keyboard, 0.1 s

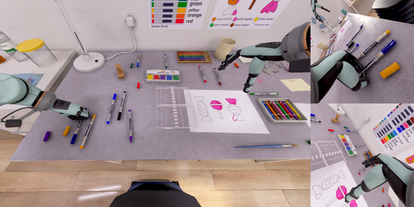R 231 213 232, 0 100 0, -34 0 94, 81, tips 13 -10 103, 18 89 104, 3 90 105. L -295 389 179, 0 100 0, -100 0 -8, 0, tips 15 -29 90, 16 -48 91, 5 -36 60. Base. Head 0 33. Camera 386, 0 84 55, 100 0 0

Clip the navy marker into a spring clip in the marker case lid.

L> r4 x1 thumb 0 -2 0 index 0 1 -1 middle 0 0 -1
